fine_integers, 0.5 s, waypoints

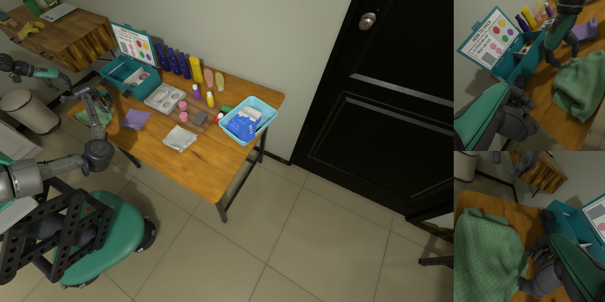R 558 85 753, -1 -1 -100, 67 74 -1, 42, tips 15 18 124, 21 75 125, 4 75 125, -13 76 121, -28 77 109. L 519 286 832, 0 1 -100, -86 51 0, 23, tips 15 -28 125, 21 -66 126, 4 -65 126, -12 -67 121, -27 -69 109. Base. Camera 230 -888 1528, 42 30 -86, 48 -87 -7
55822,8497,75254,-11208,-29271,179,4248,1517,1793,12404,2131,7550,12548,387,7532,12521,-1281,7577,12149,-2804,7747,10876,51918,28569,83179,-15583,27177,112,2255,1505,-2795,12453,2114,-6551,12554,406,-6550,12569,-1250,-6667,12147,-2734,-6864,10897,0,0,0

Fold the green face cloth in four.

55760,8858,72874,-10329,-29600,186,4235,1538,1806,12405,2135,7604,12556,392,7583,12512,-1279,7637,12156,-2796,7754,10873,51918,28562,83182,-15581,27179,113,2217,1529,-2776,12473,2112,-6545,12555,408,-6558,12568,-1252,-6661,12150,-2728,-6880,10895,1,-3,1
